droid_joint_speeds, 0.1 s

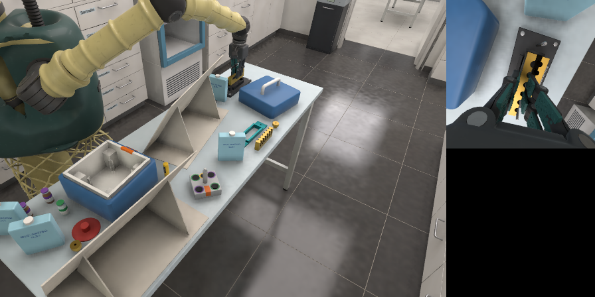R joints 125 1 42 75 -39 -64 2, 843 98 903, 1 1 -100, -69 72 0, 14. Torso joints 498. Base. Camera 480 -1199 1589, 18 73 -67, 98 -20 4

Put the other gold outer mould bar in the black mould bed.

[-0.02, 0.00, -0.01, 0.00, 0.00, 0.02, 0.00, 1.00, 0.000, 0.000, 0.000, 0.00]
